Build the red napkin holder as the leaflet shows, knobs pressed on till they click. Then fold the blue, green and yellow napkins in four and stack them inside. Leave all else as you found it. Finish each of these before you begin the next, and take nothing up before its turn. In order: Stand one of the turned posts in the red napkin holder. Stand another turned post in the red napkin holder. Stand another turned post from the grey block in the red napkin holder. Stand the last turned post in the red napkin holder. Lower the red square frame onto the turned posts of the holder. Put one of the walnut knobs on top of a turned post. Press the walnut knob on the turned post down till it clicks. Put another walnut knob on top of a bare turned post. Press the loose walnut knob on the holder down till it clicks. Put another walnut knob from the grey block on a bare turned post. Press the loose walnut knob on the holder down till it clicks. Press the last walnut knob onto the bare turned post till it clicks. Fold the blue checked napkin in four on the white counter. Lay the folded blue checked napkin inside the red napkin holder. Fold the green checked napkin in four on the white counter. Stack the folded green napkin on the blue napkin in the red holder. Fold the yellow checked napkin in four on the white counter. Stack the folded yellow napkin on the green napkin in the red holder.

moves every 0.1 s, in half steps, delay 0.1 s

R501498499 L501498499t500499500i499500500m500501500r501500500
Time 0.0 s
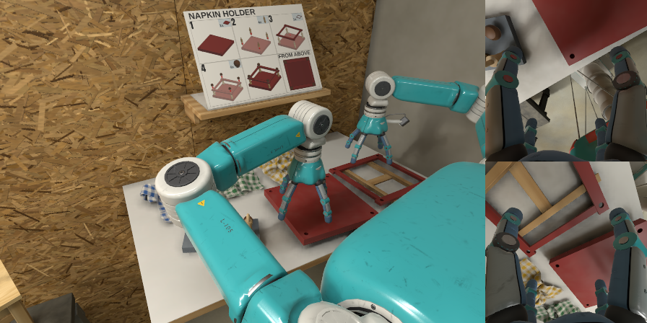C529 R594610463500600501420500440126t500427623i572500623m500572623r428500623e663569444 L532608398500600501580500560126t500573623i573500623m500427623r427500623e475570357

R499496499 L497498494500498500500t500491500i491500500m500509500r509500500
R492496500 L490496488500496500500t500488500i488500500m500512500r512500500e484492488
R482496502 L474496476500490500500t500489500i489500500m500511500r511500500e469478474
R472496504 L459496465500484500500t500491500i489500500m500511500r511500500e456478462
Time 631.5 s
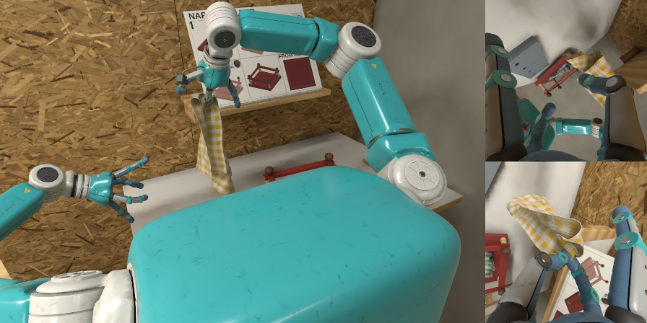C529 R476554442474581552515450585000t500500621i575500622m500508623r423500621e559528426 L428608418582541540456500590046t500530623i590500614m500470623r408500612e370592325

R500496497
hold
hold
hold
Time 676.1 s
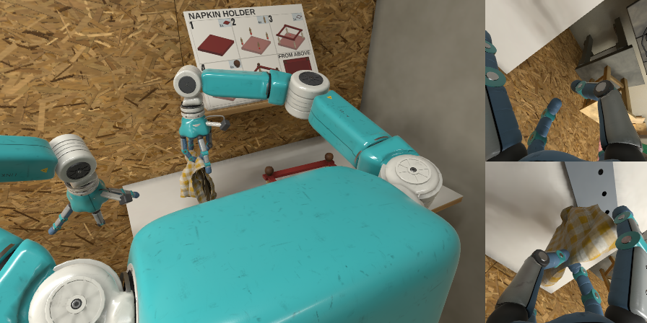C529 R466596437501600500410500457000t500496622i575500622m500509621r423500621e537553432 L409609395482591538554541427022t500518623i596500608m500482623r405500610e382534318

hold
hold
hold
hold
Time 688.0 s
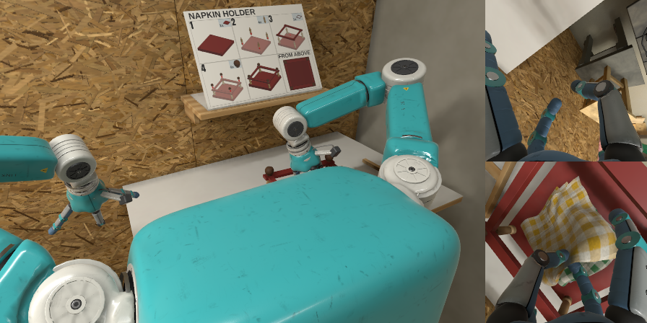C529 R545617435535592517414539467000t500496622i571500623m500509621r428500623e596549435 L409609395482591538554541427022t500518623i596500608m500482623r405500610e382534317

R484512491490500523500
R487514493490500520500
R488516495490500520500
R493518496491500519500
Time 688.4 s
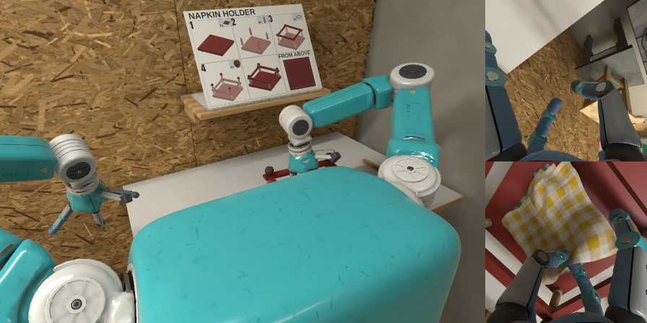C529 R541621433518598508409519465000t500496622i571500623m500509621r428500623e602552434 L409609395482591538554541427022t500518623i596500608m500482623r405500610e382534317

R497520494494500516500
R498520496495500514500
R499520499495500512500
R500514500496500507500
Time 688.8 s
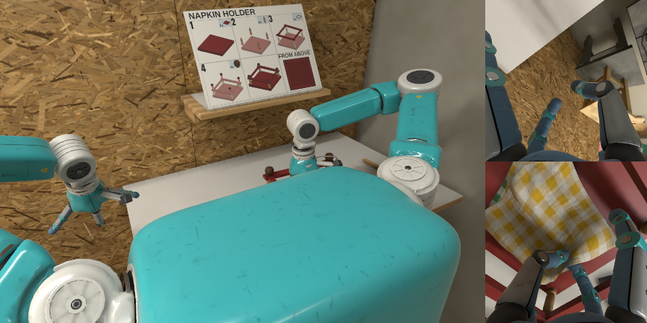C529 R540626433507600503407508464000t500496622i571500623m500509621r428500623e606556433 L409609395482591538554541427022t500518623i596500608m500482623r405500610e382534317

R501508499497500506500
hold
hold
hold
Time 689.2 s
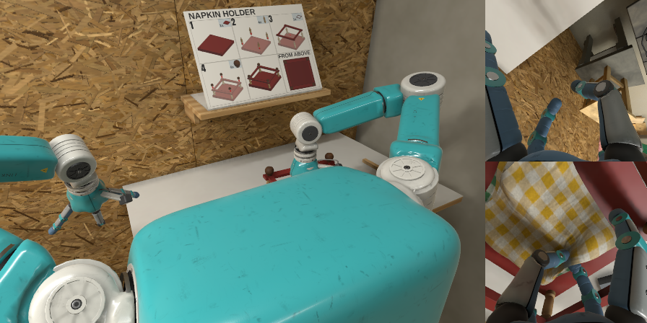C529 R540627433505600502407505464000t500496622i571500623m500509622r428500623e608556433 L409609395482591538554541427022t500518623i596500608m500482623r405500610e382534317

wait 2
Rt500525477m500462463
Rt500502495m500487491
Rt500481501m500511501
Rm500512502
hold
Rt500493501
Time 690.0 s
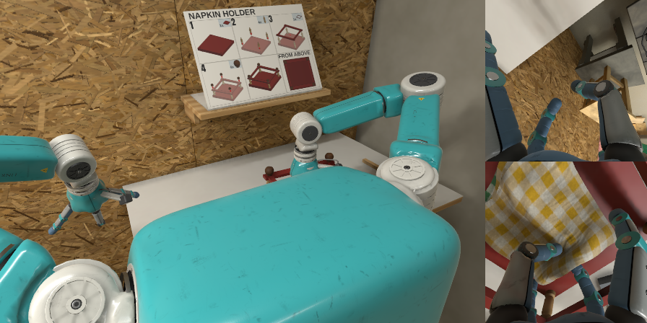C529 R540627433505600502407505464021t500481622i571500623m500515622r428500623e608556433 L409609395482591538554541427022t500518623i596500608m500482623r405500610e382534318

hold
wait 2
R500496497
R499492499499500501500
R499484499497500506500
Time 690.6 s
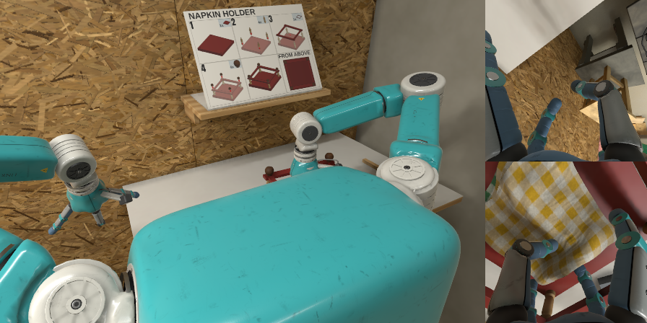C529 R540627433505600502407505464029t500477623i571500623m500520623r428500623e608556433 L409609395482591538554541427022t500518623i596500608m500482623r405500610e382534318

R501478499497500506500
R500474497497498506500
R500470497
R500466500
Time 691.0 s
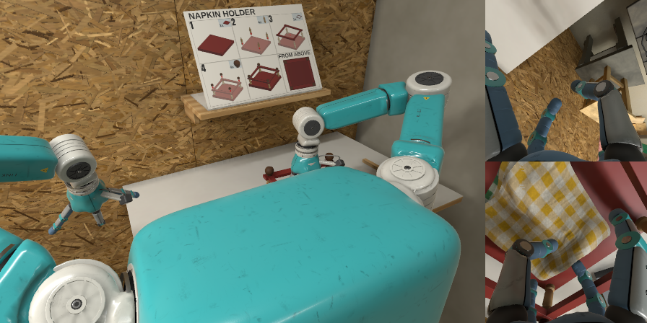C529 R540623432501600500407501463029t500477623i571500623m500520623r428500623e610555431 L409608395482591538554541427022t500518623i596500608m500482623r405500610e382534318

R501462501
R504458501e505480488
R506452503
R510446504
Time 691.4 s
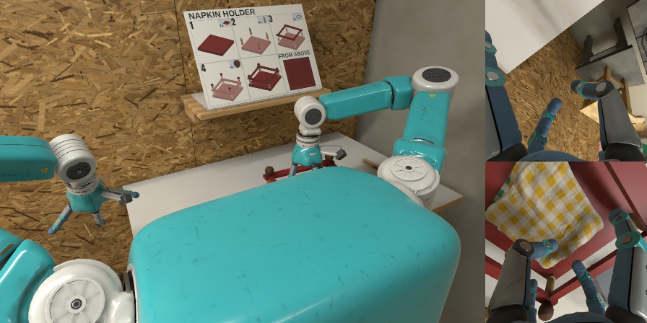C529 R540614433500600500407500463029t500477623i571500623m500520623r428500623e612551428 L409609395482591538554541427022t500518623i596500608m500482623r405500610e382534318

R513444507
R522444512501500501500
R530446517503500503500
R535450518504500501500
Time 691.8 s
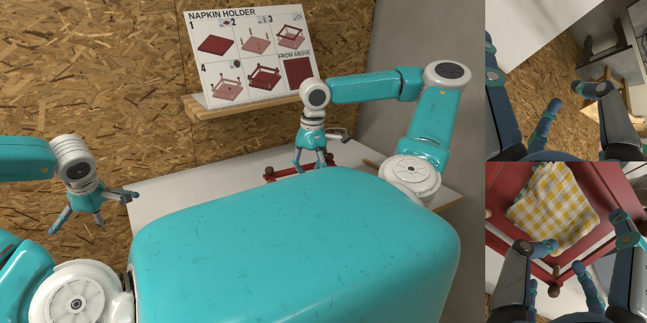C529 R544603435500600500407500463029t500477623i571500623m500520623r428500623e617549423 L409609395482591538554541427022t500518623i596500608m500482623r405500610e382534318

R533454520
R525464515503500500500
R516476509
R510488504
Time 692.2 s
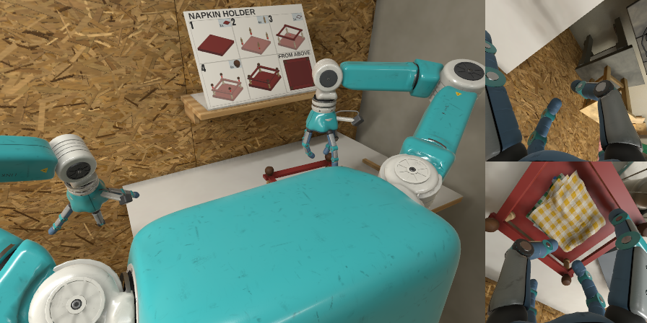C529 R550594439499600503407500463029t500477623i571500623m500520623r428500623e621548420 L409609395482591538554541427022t500518623i596500608m500482623r405500610e382534318

hold
hold
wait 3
R499498499
hold
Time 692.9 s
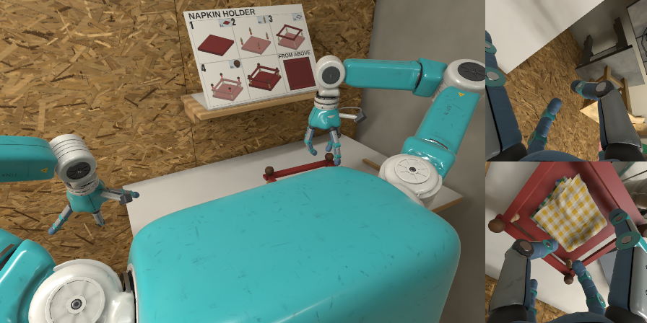C529 R551594439499600503407500463029t500477623i571500623m500520623r428500623e621548420 L409609395482591538554541427022t500518623i596500608m500482623r405500610e382534317

hold
R501498499
hold
R501500499
R500508497500500503500
R497518494497500503500
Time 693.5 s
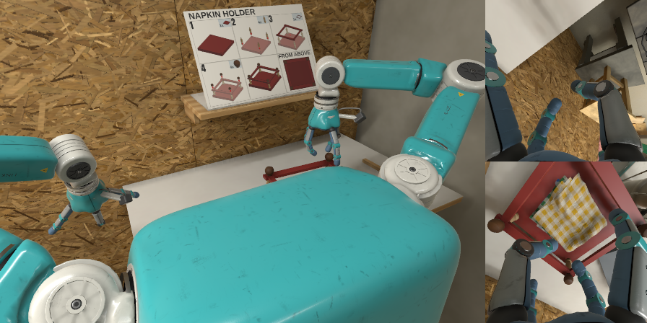C529 R551594439499600503407500463029t500477623i571500623m500520623r428500623e621548420 L409609395482591538554541427022t500518623i596500608m500482623r405500610e382534317

R493536493496500504500
R490552491496500504500
R490562488495500506500e502510504
R490562488495500506500
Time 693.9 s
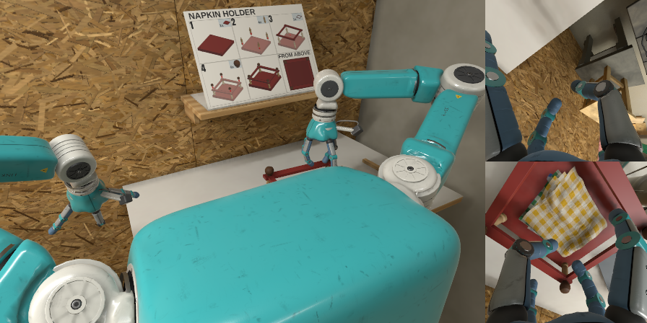C529 R549604438496600500407496463029t500477623i571500623m500520623r428500623e621550420 L409609395482591538554541427022t500518623i596500608m500482623r405500610e382534317

R488556489495500506500
R490552491495502506500
R490546491496502507500
R493540490499500507500
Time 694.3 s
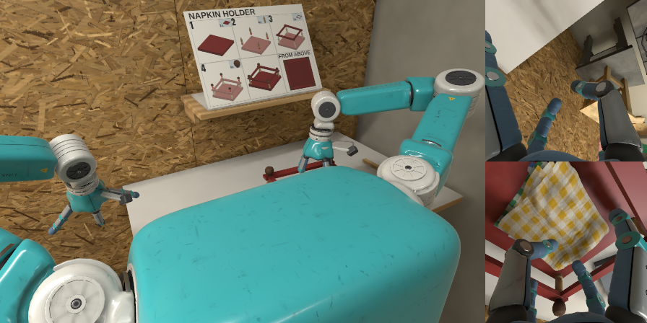C529 R546616436492600496407491464029t500477623i571500623m500520623r428500623e621553422 L409609395482591538554541427022t500518623i596500608m500482623r405500610e382534318

R494528492499500504500
R496516496
R499506499
hold
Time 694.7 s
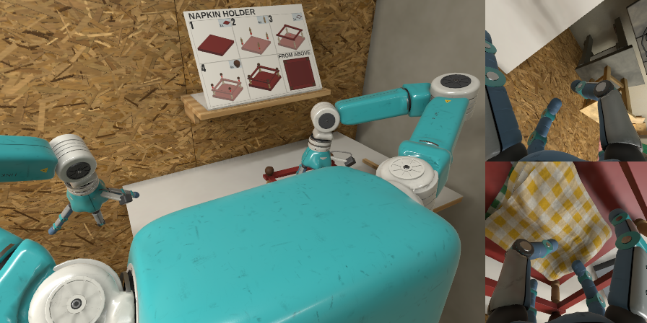C529 R545622435489599495407488464029t500477623i571500623m500520623r428500623e621556423 L409609395482591538554541427022t500518623i596500608m500482623r405500610e382534318

hold
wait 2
R499498499
R497500497
R496502496
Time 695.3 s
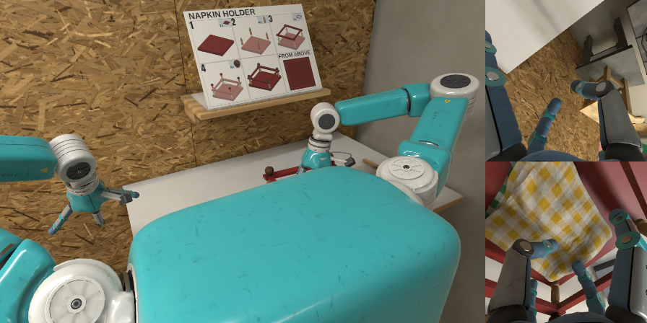C529 R545623434489599495407488464029t500477623i571500623m500520623r428500623e621556424 L409608395482591538554541427022t500518623i596500608m500482623r405500610e382534318

R496502496
R496504496
R493504496
R493504496
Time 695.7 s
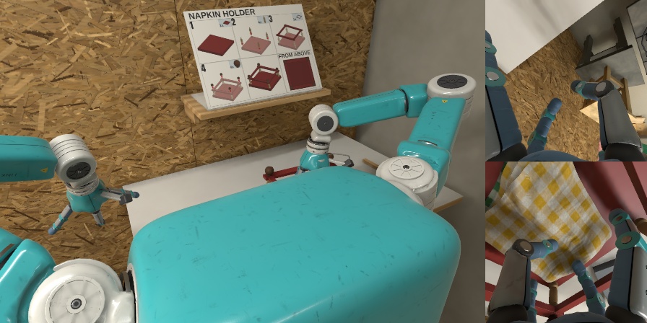C529 R543624434489599495407488464029t500477623i571500623m500520623r428500623e620556425 L409609395482591538554541427022t500518623i596500608m500482623r405500610e382534318

R493504496500498500500
R494504495
R494504495
R494504495
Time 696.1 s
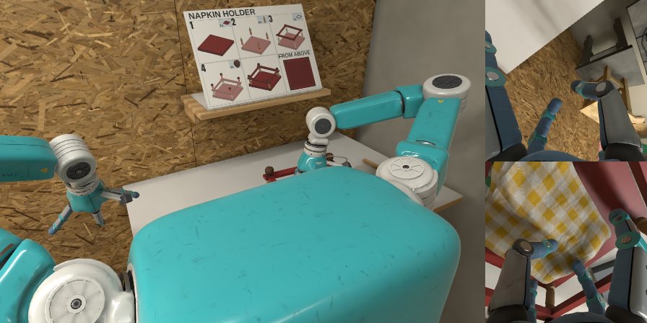C529 R542625433489599495408488463029t500477623i571500623m500520623r428500623e618557426 L409609395482591538554541427022t500518623i596500608m500482623r405500610e382534318

R493506496
R493506496
R496506496
R497506497
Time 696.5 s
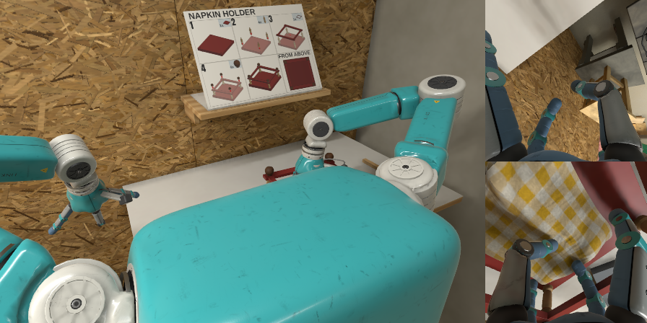C529 R540627432489599495408488463029t500477623i571500623m500520623r428500623e616557428 L409609395482591538554541427022t500518623i596500608m500482623r405500610e382534318

R497506497
R497506497
R498508496
R500508497
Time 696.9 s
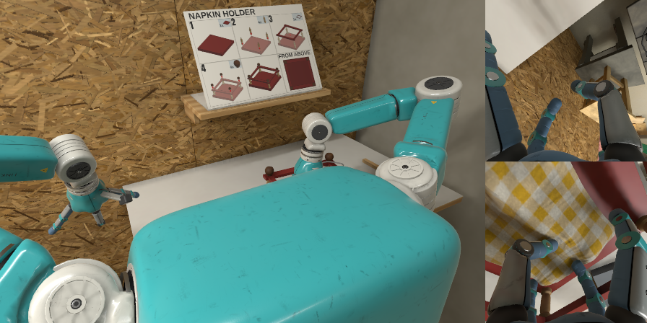C529 R539629432489599495408488463029t500477623i571500623m500520623r428500623e615558429 L409609395482591538554541427022t500518623i596500608m500482623r405500610e382534318

R500508500
R500506500
R501504499
R501502499
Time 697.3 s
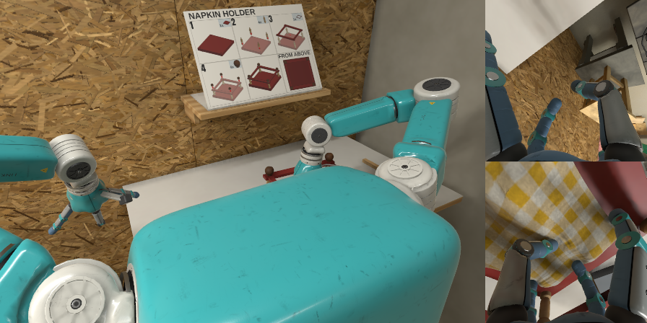C529 R539631432489599495408488463029t500477623i571500623m500520623r428500623e615559429 L409609395482591538554541427022t500518623i596500608m500482623r405500610e382534318

hold
hold
R501494499
R501490499
R501482499
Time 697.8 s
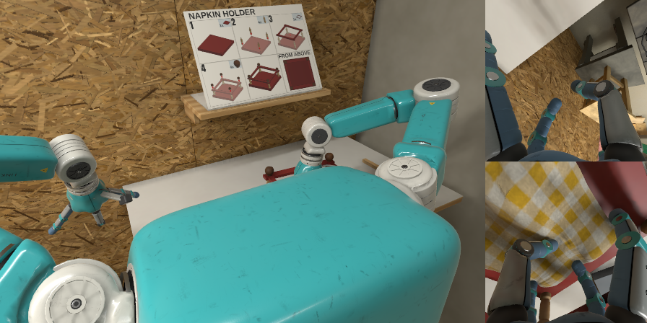C529 R539631432489599495408488463029t500477623i571500623m500520623r428500623e615559429 L409609395482591538554541427022t500518623i596500608m500482623r405500610e382534318

R503476500
R504470501
R503466503
R504470501
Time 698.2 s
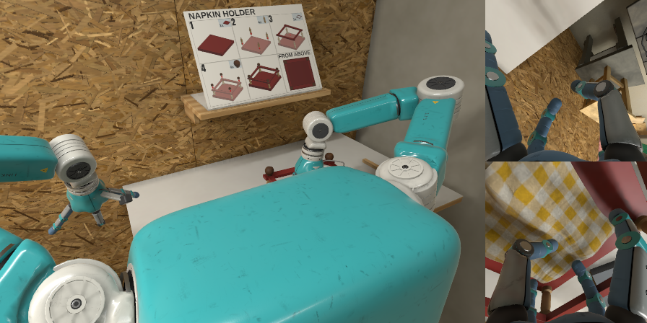C529 R540626432489599495408488463029t500477623i571500623m500520623r428500623e617557427 L409609395482591538554541427022t500518623i596500608m500482623r405500610e382534318

R503482500
R501494499501500499500
hold
hold
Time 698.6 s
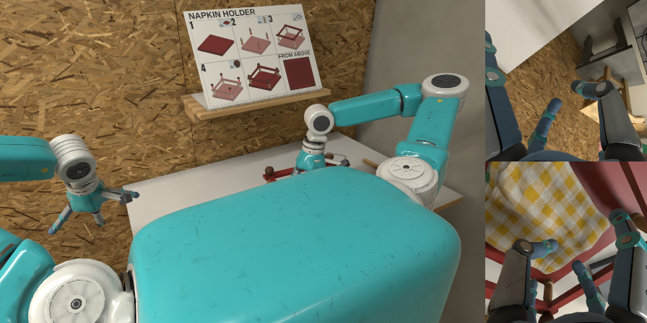C529 R540623433490599495408489463029t500477623i571500623m500520623r428500623e617556427 L409609395482591538554541427022t500518623i596500608m500482623r405500610e382534318

R506490500i511500495m500503500r489500495 L500494497t500502500m500498500
R511480502501500499500t500491500i521500489m500512500r481500490 L501492496t500510500m500490500
R517468505t500483500i519500490m500520500 L500488494t500518500m500482500
R524456509503500497500t500476500i514500492m500526500 L500484492t500525500m500475501
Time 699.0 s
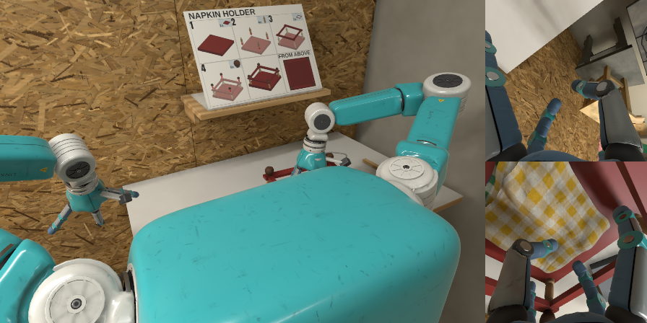C529 R542621433490599496408489463038t500473623i584500617m500525623r417500618e619555425 L409608394482591538554541427031t500523623i596500608m500478623r405500610e382534317

R532442513506500497500t500473500i509500493m500528500r491500493 L498478490t500526499m500473500
R536434514506500497500r493500494 L500476489
R537430515504500496500 L498476487
R539432514504500496500 L498478487t500503500
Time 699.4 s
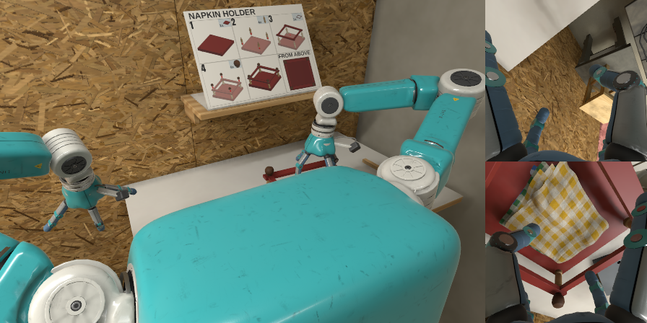C529 R549608436492600499407493463094t500445623i595500610m500553624r406500610e624552419 L408604392482591538554541427085t500550623i596500608m500452623r405500610e382534313

R539432514504500496500 L497478489
R540432515504500496500 L500476489
R540432518506500497500m500501500 L498474490
R542436517506500497500 L500476489
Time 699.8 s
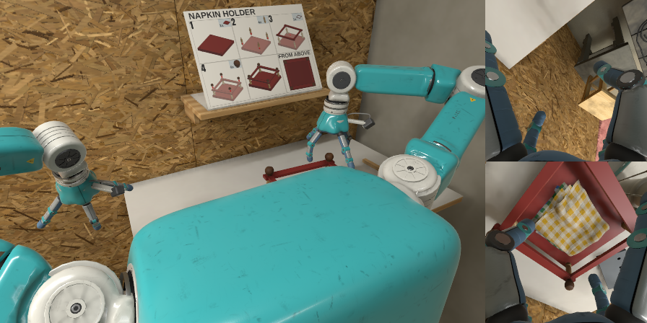C529 R558593440495600502407496463099t500443623i596500609m500556623r404500609e628550413 L408599390482591538554541427089t500551623i596500608m500449623r405500610e381534309

R547446519506500497500 L500478489
R555456520507500498500 L500478489
R562466524506500500500 L501478490
R566476526506500503500 L502478489
